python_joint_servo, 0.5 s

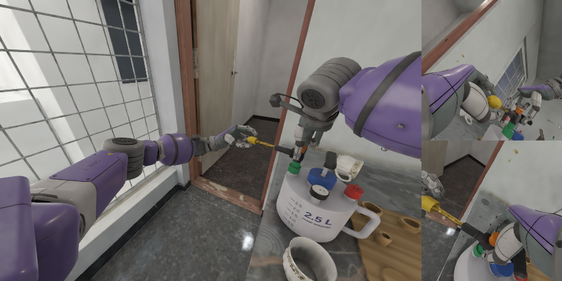R joints 138 3 -89 71 68 -82 69, 629 91 219, 0 0 -100, 100 1 0, 35, tips 15 22 124, 24 73 125, 6 72 125, -10 40 66. L joints 104 54 -88 59 30 64 123, 633 240 209, -3 -100 2, -86 1 -51, 29, tips 15 -25 124, 24 -69 126, 7 -68 125, -10 -41 60. Torso joints 289. Base. Head 40 28. Camera 191 59 448, 68 57 -47, 64 -76 0
right.servo_j([2.417, 0.055, -1.554, 1.241, 1.182, -1.433, 1.202])
right.gripper.move(0.035)
right.move_thumb(0.015, 0.022, 0.124)
right.move_index(0.024, 0.073, 0.125)
right.move_middle(0.006, 0.072, 0.125)
right.move_ring(-0.010, 0.040, 0.066)
left.servo_j([1.823, 0.949, -1.534, 1.031, 0.517, 1.125, 2.145])
left.gripper.move(0.029)
left.move_thumb(0.015, -0.025, 0.124)
left.move_index(0.024, -0.069, 0.126)
left.move_middle(0.007, -0.068, 0.125)
left.move_ring(-0.010, -0.041, 0.060)
torso.move(0.289)
base.move(0.000, 0.000, 0.000)
head.move(0.700, 0.488)

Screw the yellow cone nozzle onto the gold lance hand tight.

right.servo_j([2.420, 0.054, -1.553, 1.239, 1.183, -1.434, 1.200])
right.gripper.move(0.036)
right.move_thumb(0.015, 0.021, 0.124)
right.move_index(0.024, 0.072, 0.125)
right.move_ring(-0.010, 0.040, 0.067)
left.servo_j([2.202, 1.101, -1.915, 1.296, 0.266, 0.786, 2.982])
left.gripper.move(0.030)
left.move_thumb(0.015, -0.024, 0.124)
left.move_index(0.024, -0.069, 0.125)
left.move_middle(0.007, -0.070, 0.126)
left.move_ring(-0.010, -0.040, 0.065)
torso.move(0.287)
